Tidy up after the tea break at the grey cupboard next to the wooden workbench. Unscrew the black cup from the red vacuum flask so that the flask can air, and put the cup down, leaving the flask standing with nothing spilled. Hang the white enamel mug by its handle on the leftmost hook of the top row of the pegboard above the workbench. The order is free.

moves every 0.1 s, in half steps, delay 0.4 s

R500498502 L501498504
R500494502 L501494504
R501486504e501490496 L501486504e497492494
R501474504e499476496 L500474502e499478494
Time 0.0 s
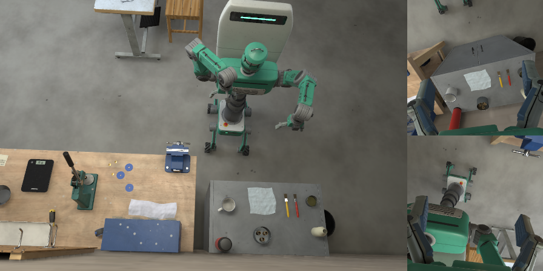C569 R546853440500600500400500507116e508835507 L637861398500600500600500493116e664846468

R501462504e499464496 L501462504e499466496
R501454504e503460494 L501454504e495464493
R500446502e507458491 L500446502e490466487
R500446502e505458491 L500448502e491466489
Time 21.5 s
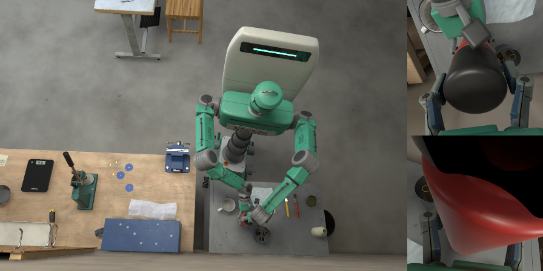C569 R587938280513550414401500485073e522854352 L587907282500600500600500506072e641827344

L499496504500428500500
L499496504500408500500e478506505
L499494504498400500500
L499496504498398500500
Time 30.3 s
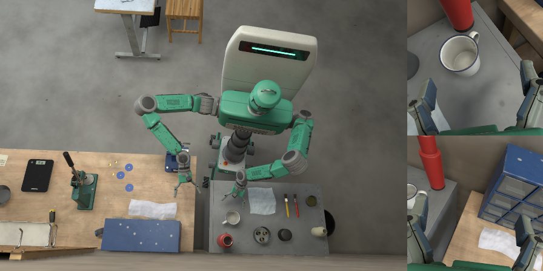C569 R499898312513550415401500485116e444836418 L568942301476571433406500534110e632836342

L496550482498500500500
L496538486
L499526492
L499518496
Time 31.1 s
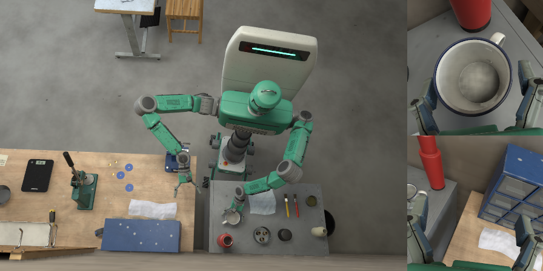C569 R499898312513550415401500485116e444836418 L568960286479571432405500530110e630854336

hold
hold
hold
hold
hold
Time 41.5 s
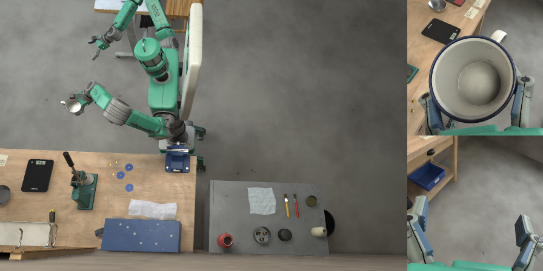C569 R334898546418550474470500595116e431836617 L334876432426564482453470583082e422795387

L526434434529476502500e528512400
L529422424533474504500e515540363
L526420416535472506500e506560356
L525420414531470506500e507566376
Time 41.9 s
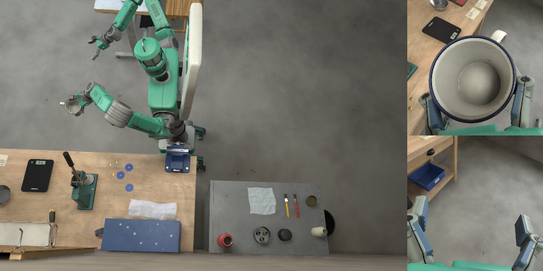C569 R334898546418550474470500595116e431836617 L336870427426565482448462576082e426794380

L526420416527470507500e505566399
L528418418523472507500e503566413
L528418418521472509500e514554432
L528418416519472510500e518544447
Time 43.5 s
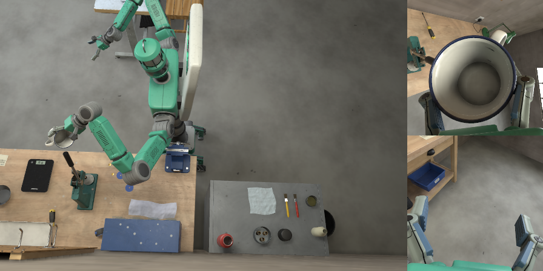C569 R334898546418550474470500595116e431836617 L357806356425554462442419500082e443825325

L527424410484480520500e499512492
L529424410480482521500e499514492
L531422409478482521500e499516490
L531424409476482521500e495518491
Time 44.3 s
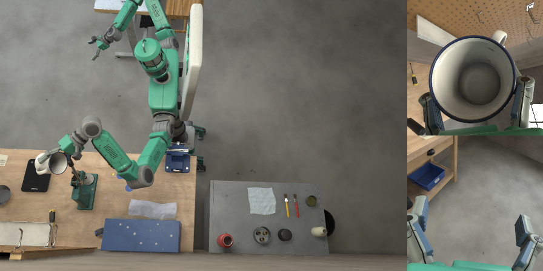C569 R334898546418550474470500595116e431836617 L368776320428525435465407504082e446829321

L524436418472488518500e495520491
L517446423479492513500e492512497
L509458426487494508500
L504464433
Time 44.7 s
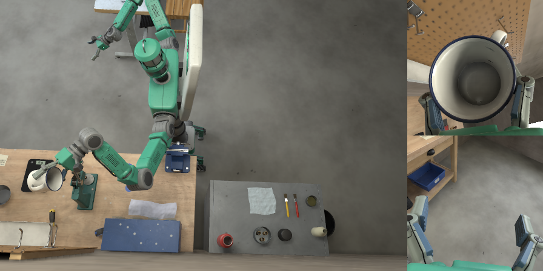C569 R334898546418550474470500595116e431836617 L373762300435501424477405518082e445833319

L503468441
L503476459
L503484477
L503490492
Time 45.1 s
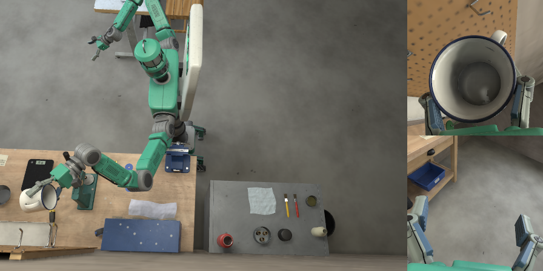C569 R334898545418550474470500595116e431836617 L376751280440487421482406529082e444834319

L502492502
hold
hold
hold
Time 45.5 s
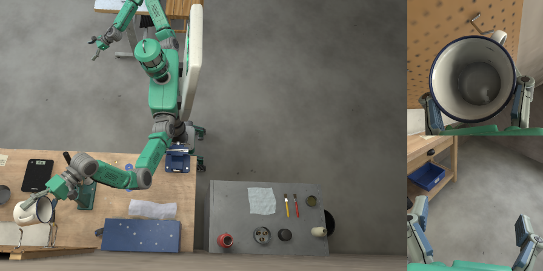C569 R334898545418550474470500595116e431836617 L376749273440487421483406529082e443832320

hold
L503494506
L503492510
hold
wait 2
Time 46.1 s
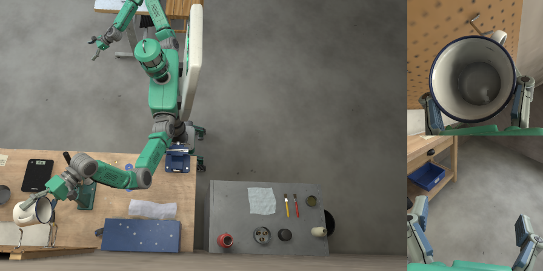C569 R334898546418550474470500595116e431836617 L375748273440486421483406529082e443832321

L504490498500506498500
L503484492497512494500
L506478485497516492500
L505478479497518492500
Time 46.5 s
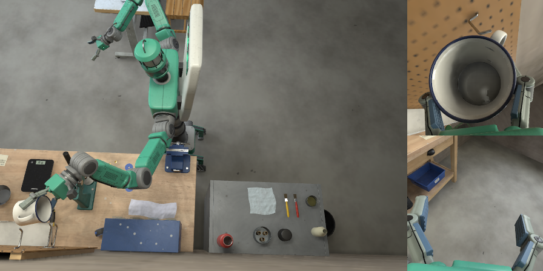C569 R334898546418550474470500595116e431836617 L375748274440486421483406529082e443832321

L505488479497512494500
L504498481496506499500
L502504484
L502508484496500501500
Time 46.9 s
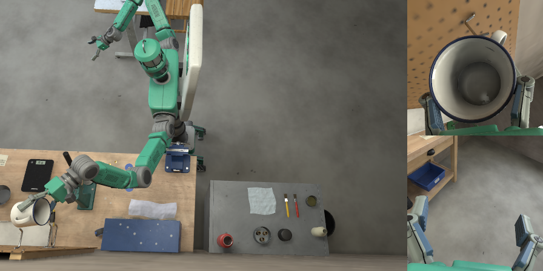C569 R334898546418550474470500595116e431836617 L375745270433489427481407532082e444828323

L504510487494498499500
L505512491494500499500
L505512493494500499500
L503512492494500499500
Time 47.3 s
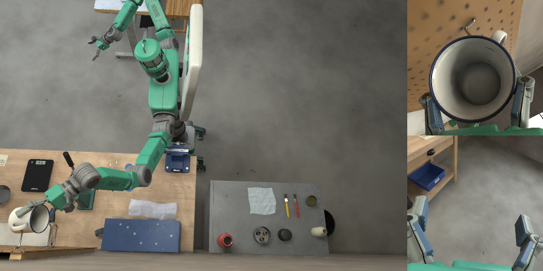C569 R334898546418550474470500595116e431836617 L375746266429488430481408535082e444829322

L501512492492502499500
L501512494492504499500
L503508496490504499500
L504506498488504500500
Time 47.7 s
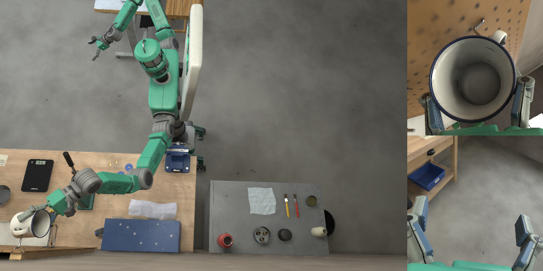C569 R334898546418550474470500595116e431836617 L376749263429486431480410538082e445832320

L502504500490504499500
L502502502492502499500
L502498504
hold
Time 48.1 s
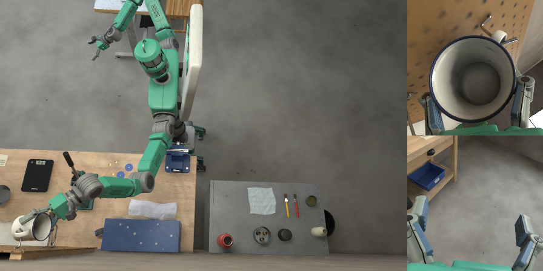C569 R334898545418550474470500595116e431836617 L375753261428482433480413545082e447838316

L502498504500500500500
hold
L504498501500500500528
hold
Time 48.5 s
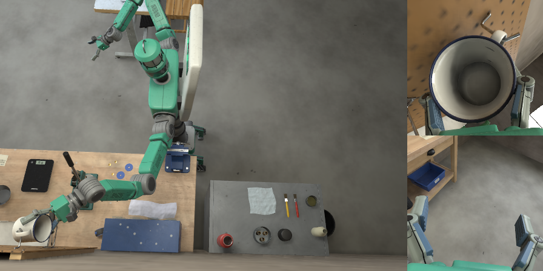C569 R334898545418550474470500595116e431836617 L375753260427479435480416550082e448840316

hold
hold
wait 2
L505496505
L509496511
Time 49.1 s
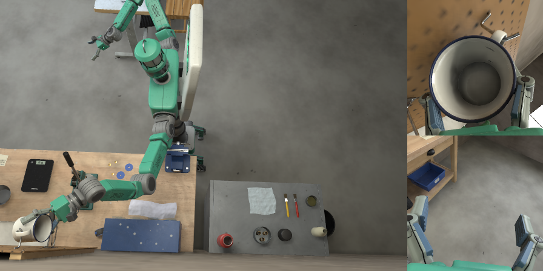C569 R334898546418550474470500595116e431836617 L375754260427479435480416550086e448840315

L516498516
L527502525
L538506533
L543508539
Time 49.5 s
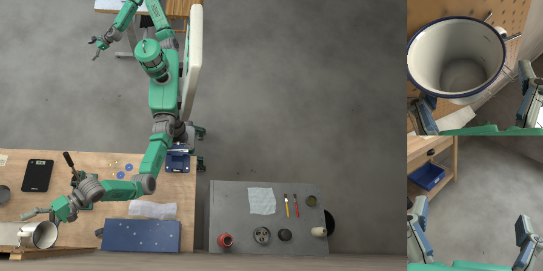C569 R334898546418550474470500595116e431836617 L375754260427479435480416550110e448840315

L543508541e509530489
L542516549e508534487
L540528559
L538540574
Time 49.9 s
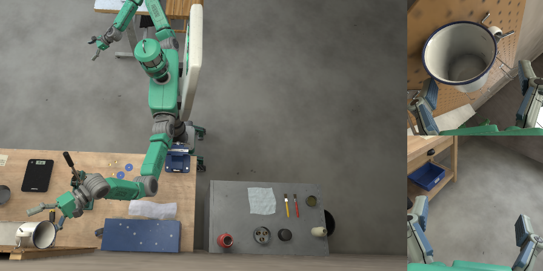C569 R334898546418550474470500595116e431836617 L381756266427479435480416550110e452846313

L537550582
L535554586
L531552585
L522538566
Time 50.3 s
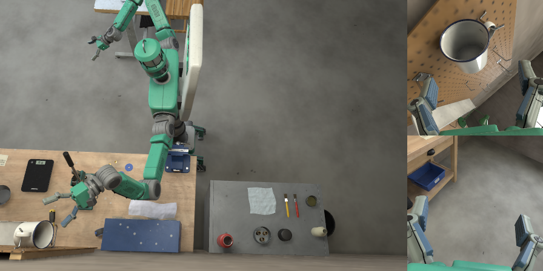C569 R334898546418550474470500595116e431836617 L388760275427478435480416550110e454852310

L515524542
L509510521
hold
hold
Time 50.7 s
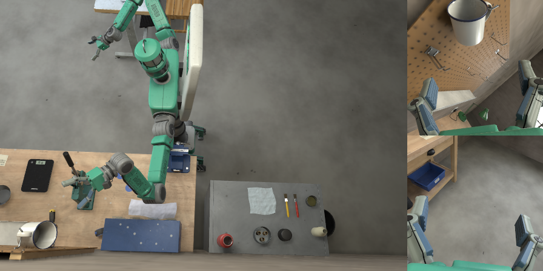C569 R334898546418550474470500595116e431836617 L396771292427478435481416550110e459862308

hold
hold
hold
hold
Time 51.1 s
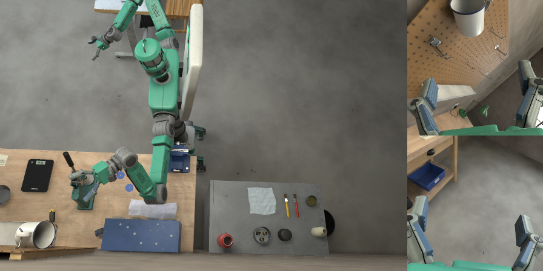C569 R334898546418550474470500595116e431836617 L397775297427479435480416550110e460864308

hold
hold
hold
hold
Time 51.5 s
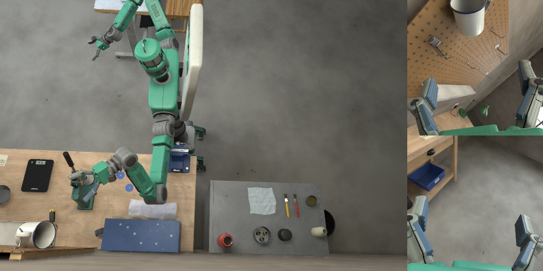C569 R334898546418550474470500595116e431836617 L397775297427479435480416550110e460864308

hold
hold
hold
hold
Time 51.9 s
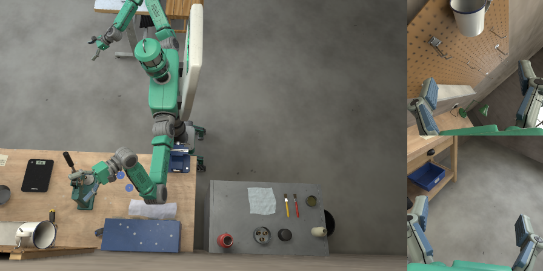C569 R334898546418550474470500595116e431836617 L397775297427479435480416550110e460864308

done
